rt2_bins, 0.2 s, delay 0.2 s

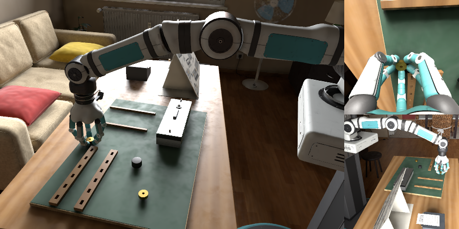R 779 177 29, 0 0 -100, -70 71 0, 27, tips 0 -22 146, 20 -6 146, 12 17 146, -13 17 146, -22 -7 147. Base. Camera 272 752 591, 30 -80 -53, -92 -38 5

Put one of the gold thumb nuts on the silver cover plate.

0 128 128 128 128 128 128 241 128 125 128 130 128 128 130 130 128 126 131 128 130 129 128 128 128 128
